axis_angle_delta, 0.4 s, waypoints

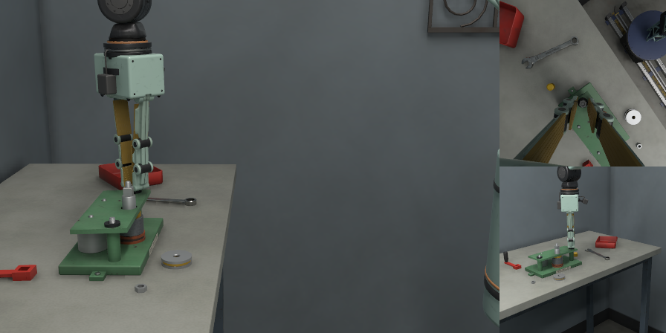R 490 -707 113, 0 0 -100, 14 99 0, 26. Base. Camera 1315 198 440, -78 -58 -25, -60 80 0

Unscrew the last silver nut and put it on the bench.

position: 0.0 0.0 0.0; rotation: -0.09 -0.06 0.99 1.7; gripper: 1.0
base: 0.0 0.0 0.0
